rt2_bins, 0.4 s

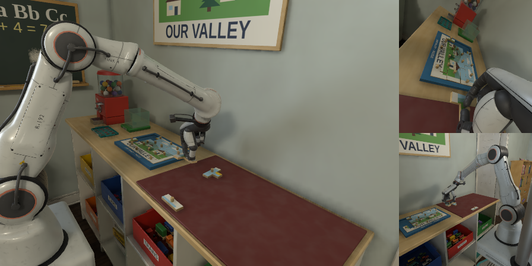R 613 48 57, 0 0 -100, 40 92 0, 0, tips 24 51 154, 26 78 156, 9 64 89, -14 60 80, -31 59 72. Base. Camera 50 -639 479, 63 70 -33, 75 -65 5

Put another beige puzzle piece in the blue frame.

0 122 195 129 128 129 58 255 128 128 128 128 128 128 128 128 128 128 128 128 128 128 128 128 128 128
